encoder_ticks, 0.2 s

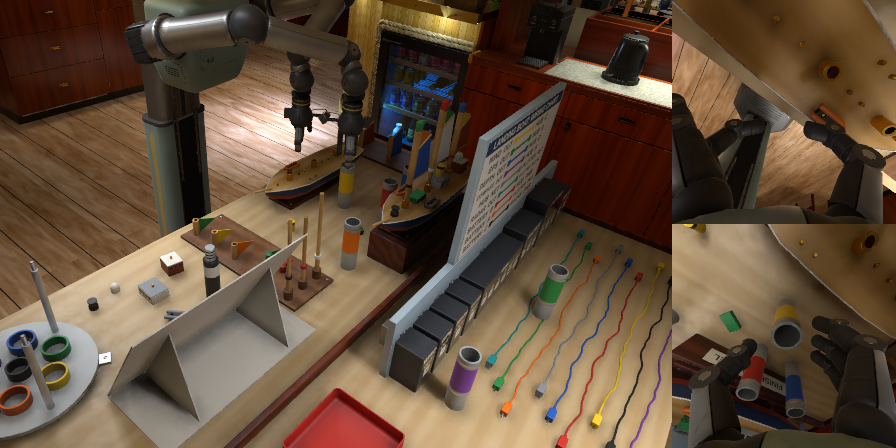R joints 110 -3 -126 61 -66 35 32, 636 -15 1001, 0 -1 -100, -54 84 -1, 63, tips 0 -41 145, 23 40 146, 0 40 146, -23 40 146. L joints 113 13 -119 116 -61 11 -52, 420 46 943, -2 3 -100, 46 -89 -4, 40, tips 0 30 129, 23 -103 129, 0 -28 131, -23 -102 129. Torso joints 756. Base. Camera 1283 -1258 1726, -39 72 -57, 85 52 7
3305,2010,613,2745,1294,2446,2417,63,0,-41,145,23,40,146,0,40,146,-23,40,146,3334,2191,689,3371,1358,2174,1453,40,0,30,129,23,-103,129,0,-28,131,-23,-102,129,756,0,0,2048

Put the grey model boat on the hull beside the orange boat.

3288,2005,612,2739,1301,2434,2423,64,0,-42,145,23,40,146,0,40,146,-23,40,146,3334,2191,689,3370,1358,2174,1453,41,0,31,129,23,-102,129,0,-28,130,-23,-103,129,756,0,0,2048
